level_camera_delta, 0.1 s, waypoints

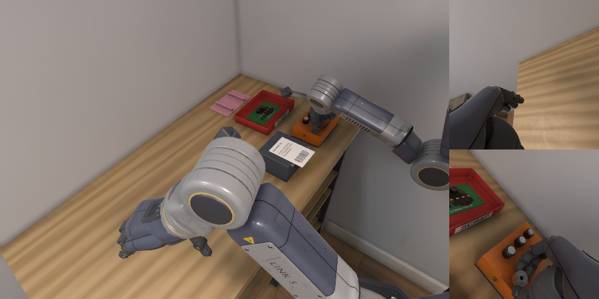R 245 622 697, 0 100 -1, 40 1 92, 20, tips 15 29 125, 25 64 126, 6 64 125, -11 43 56, -22 42 52. L -123 420 212, 0 100 0, 96 0 -27, 96, tips 15 12 123, 21 -106 124, 4 -106 125, -13 -107 122, -28 -104 102. Base. Camera 697, -6 71 70, 100 9 0

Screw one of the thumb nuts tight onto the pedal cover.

R501499499500425501505t500498500i500503500m500503500r500500500l500500501 L501500499500500500500 B500499500
